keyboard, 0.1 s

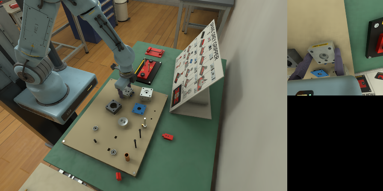R -87 583 541, 0 100 0, 46 0 89, 62. Base. Camera 602, -1 77 64, 100 2 0

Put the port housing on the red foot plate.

> d1 x40
